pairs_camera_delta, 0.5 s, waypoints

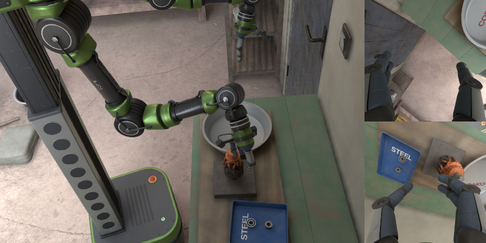R 200 124 1227, 14 69 71, -37 -63 68, 50, tips 0 -34 146, 12 33 147, -12 33 147. L 299 -308 1582, 40 62 68, -79 60 -8, 126, tips 0 75 145, 12 -74 147, -12 -74 147. Base. Camera 1232, -14 -68 -72

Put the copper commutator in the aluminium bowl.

R: position x=-31 y=-57 z=+36 rotation rx=+0.9 ry=-0.2 rz=+0.0 grip=-1 thumb thumb_x=+0 thumb_y=+0 thumb_z=+0 index index_x=+0 index_y=+0 index_z=+0 middle middle_x=+0 middle_y=+0 middle_z=+0 | L: position x=+1 y=+0 z=+0 rotation rx=+0.1 ry=+0.1 rz=+0.5 | base forward=+0 left=+0 turn_left=+0.0
